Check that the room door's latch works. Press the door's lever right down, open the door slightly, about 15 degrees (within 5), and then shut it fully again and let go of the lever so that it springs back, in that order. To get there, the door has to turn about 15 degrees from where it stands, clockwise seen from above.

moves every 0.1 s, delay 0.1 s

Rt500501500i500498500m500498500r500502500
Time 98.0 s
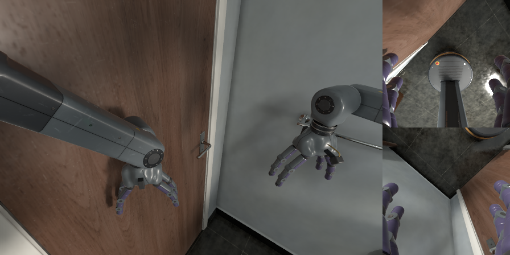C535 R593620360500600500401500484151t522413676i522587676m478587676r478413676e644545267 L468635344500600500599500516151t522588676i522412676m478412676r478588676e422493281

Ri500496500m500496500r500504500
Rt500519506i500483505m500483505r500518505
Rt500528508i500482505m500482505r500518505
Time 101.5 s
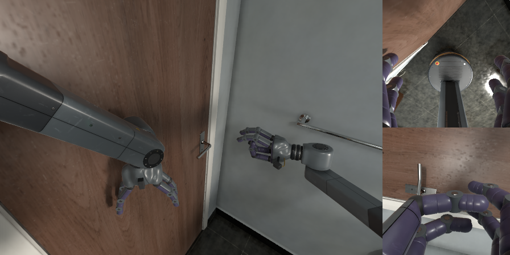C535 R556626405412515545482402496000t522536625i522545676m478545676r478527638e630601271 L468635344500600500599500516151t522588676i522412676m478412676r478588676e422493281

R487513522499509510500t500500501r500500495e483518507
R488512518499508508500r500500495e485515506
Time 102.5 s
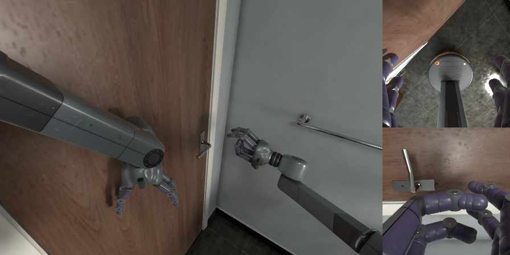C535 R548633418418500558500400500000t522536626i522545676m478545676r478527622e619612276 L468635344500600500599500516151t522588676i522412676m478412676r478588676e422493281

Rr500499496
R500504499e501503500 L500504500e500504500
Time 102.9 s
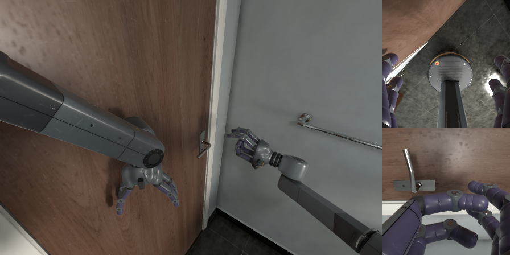C535 R548634418418500558500400500000t522535625i522545676m478545676r478526617e619611276 L468635344500600500599500516151t522588676i522412676m478412676r478588676e422492281

R500522501e499521500 L500522500e500521501
R500525500e498523500 L500525500e501522502
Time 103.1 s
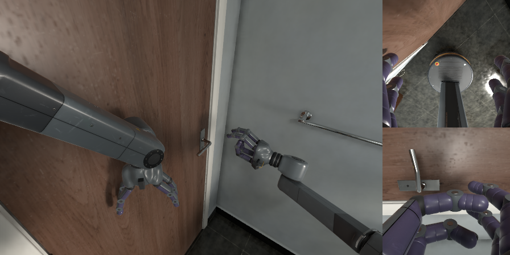C535 R548634418418500558499400500000t522535625i522545676m478545676r478526617e619611276 L468635344500600500599500516151t522588676i522412676m478412676r478588676e422492282

R500524500e498522500 L500524500e502521502
R500521500e499520500 L499521499e501520501
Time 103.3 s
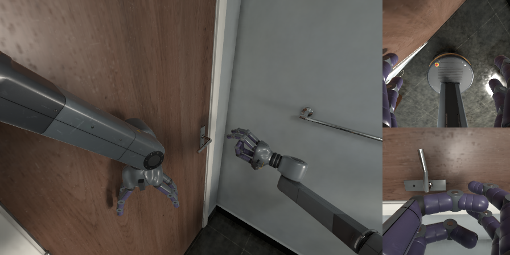C535 R548635418418500558500400500000t522535625i522545676m478545676r478526617e618611276 L468636344500600500599500516151t522588676i522412676m478412676r478588676e423493282

R500519500e500519500 L499519499e500519500
R500518500e501519500 L500519499e500519500
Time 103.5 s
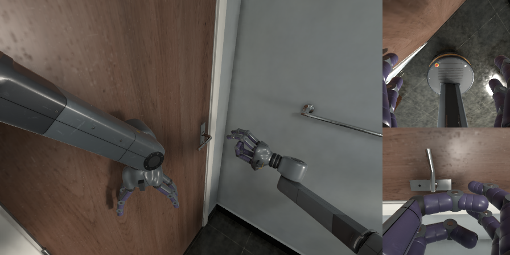C535 R548635418418500558500400500000t522535625i522545676m478545676r478526617e618612276 L468637344500600500599500516151t522588676i522412676m478412676r478588676e423493282

R500518500e501519500 L500518500e500519499
R500518500e501520500 L500518500e499520499
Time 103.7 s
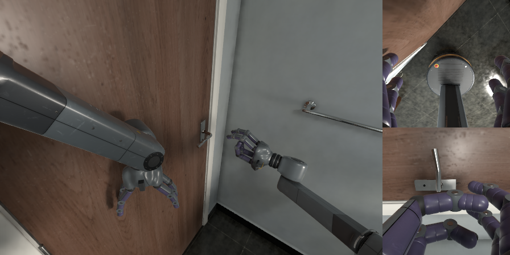C535 R548635418418500558500400500000t522535625i522545676m478545676r478526617e618611276 L468637344500600500599500516151t522588676i522412676m478412676r478588676e423493282

R500520500e500521500 L500520500e499521500
R500521500e500521500 L500521500e500521500
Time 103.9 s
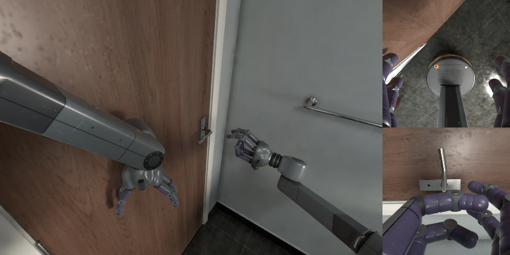C535 R548635418418500558500400500000t522535625i522545676m478545676r478526617e618611276 L468636344500600500599500516151t522588676i522412676m478412676r478588676e423492282

R499517500e501519500 L500517500e499519498
R500510500e503515499 L500510500e498514496
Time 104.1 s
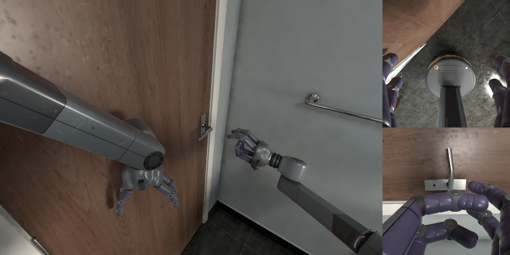C535 R548635418418500558500400500000t522535625i522545676m478545676r478526617e618611276 L468636344500600500599500516151t522588676i522412676m478412676r478588676e423492282

R500503499e502506499
hold
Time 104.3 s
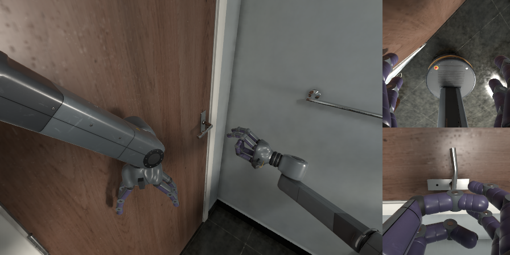C535 R548633418419500558500400500000t522535625i522545676m478545676r478526617e619611276 L468635344500600500599500516151t522588676i522412676m478412676r478588676e422492281

hold
hold
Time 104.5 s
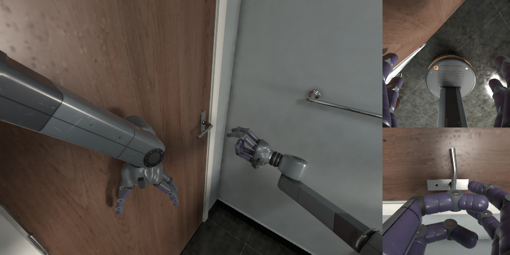C535 R548633418419500558500400500000t522535625i522545676m478545676r478526617e619612276 L468635344500600500599500516151t522588676i522412676m478412676r478588676e422493281

hold
R488499502501500500500 L503501494
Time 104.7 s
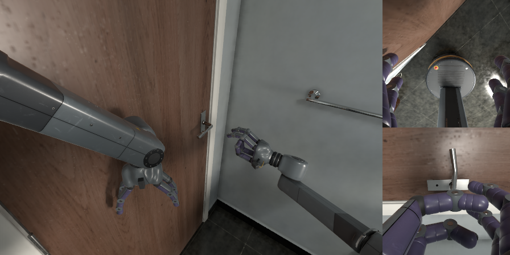C535 R548633418418500558500400500000t522535625i522545676m478545676r478526617e619612276 L468635344500600500599500516151t522588676i522412676m478412676r478588676e422493281

R475498503502501499500 L508500488
R464497506503502498500 L511500484
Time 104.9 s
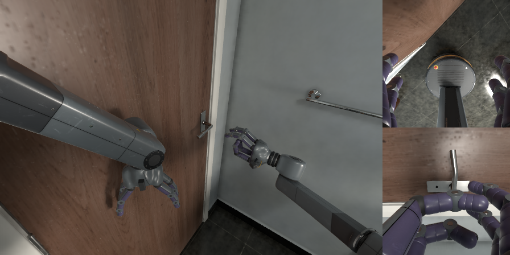C535 R544633418418500558499400499000t522535625i522545676m478545676r478526617e618612276 L469635342500600500599500516151t522588676i522412676m478412676r478588676e422493281

R459496510503502497500 L512500481
R457498513503501498500 L514500479
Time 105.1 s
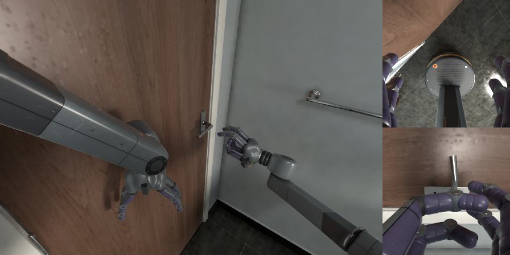C535 R535632420419500559498400496000t522535625i522545676m478545676r478526617e615614278 L472635338500600500599500516151t522588676i522412676m478412676r478588676e424491280

R459498515503501498500 L516500478
R464499516 L516501478
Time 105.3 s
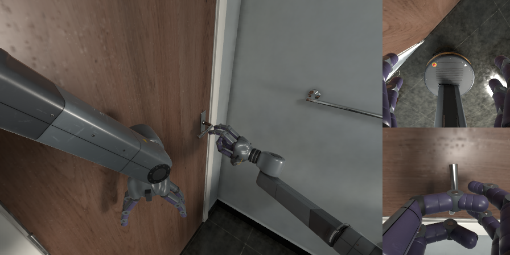C535 R526632423420499559496400494000t522535625i522545676m478545676r478526617e610617281 L475635333500600500599500516151t522588676i522412676m478412676r478588676e426489279

R471499515 L516500478
R478500512 L515500478
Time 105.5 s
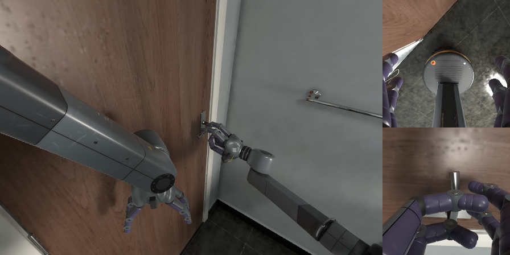C535 R518632427420499560495400493000t522535625i522545676m478545676r478526617e605618286 L479635329500600500599500516151t522588676i522412676m478412676r478588676e429488277

R485500509 L514500480
R491500507 L511500483e510495495
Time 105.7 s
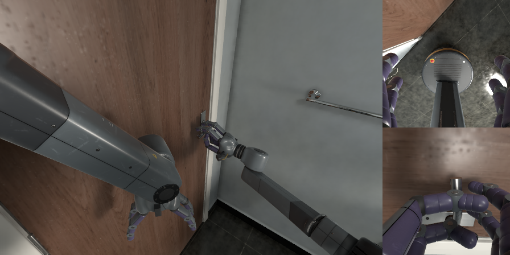C535 R514632429420499560495400493000t522535625i522545676m478545676r478526617e601618289 L482635324500600500599500516151t522588676i522412676m478412676r478588676e432486276

R494500504500501500500 L509500487e509496495
R497499502t500499499 L505500493
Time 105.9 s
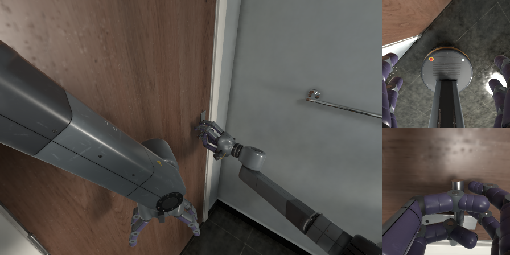C535 R512632431420499560495400493000t522536623i522545676m478545676r478526617e599618291 L484635320500600500599500516151t522588676i522412676m478412676r478588676e434485275

R497498502t500497498
Rt500495500 L499500501
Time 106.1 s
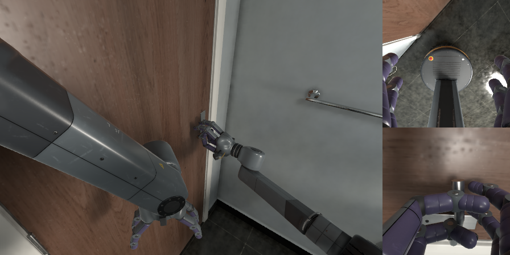C535 R512632431420499560495400493000t522535622i522545676m478545676r478526617e598619291 L485635319500600500599500516151t522588676i522412676m478412676r478588676e435484274

Rt500494501
Rt500495500i500490500m500488500r500500501 L500500500
